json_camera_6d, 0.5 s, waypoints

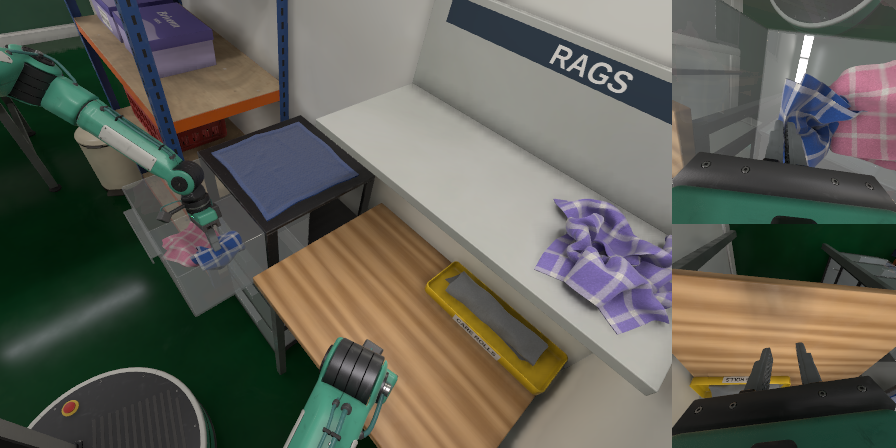R 56 267 651, 15 34 93, -83 -47 31, 32. L -339 60 975, 18 85 49, -62 -29 73, 4. Base. Camera 1575, 9 -65 -76
{"right": {"position": [0.056, 0.267, 0.651], "rotation": [-0.543, 0.814, -0.207, -0.825, -0.473, 0.309], "gripper": 0.032}, "left": {"position": [-0.339, 0.060, 0.975], "rotation": [-0.763, 0.439, -0.474, -0.620, -0.289, 0.729], "gripper": 0.004}, "base": [0.000, 0.000, 0.000]}

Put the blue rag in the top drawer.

{"right": {"position": [0.056, 0.267, 0.651], "rotation": [-0.544, 0.814, -0.206, -0.825, -0.474, 0.308], "gripper": 0.032}, "left": {"position": [-0.321, 0.104, 0.987], "rotation": [-0.764, 0.440, -0.472, -0.614, -0.271, 0.741], "gripper": 0.003}, "base": [0.000, 0.000, 0.000]}
